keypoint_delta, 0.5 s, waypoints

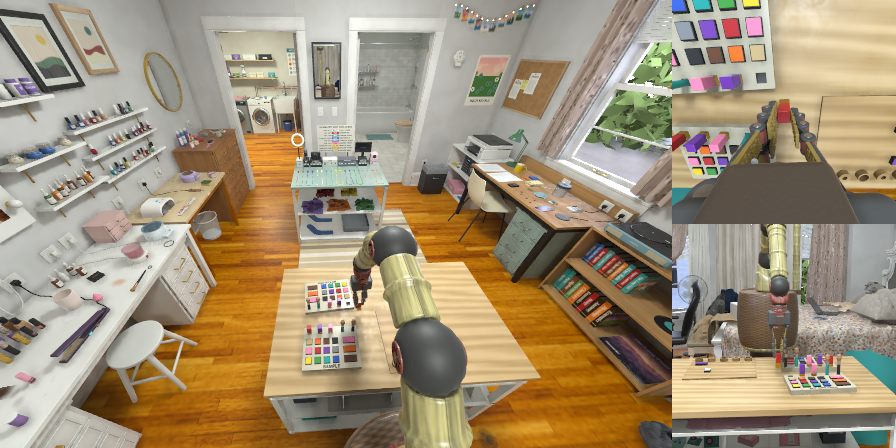R 117 983 637, 1 100 -1, 99 -1 12, 19. Base. Camera 1092, 0 61 79, 100 0 0

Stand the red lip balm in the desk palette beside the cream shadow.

R450511543507501503489501501 B500500500
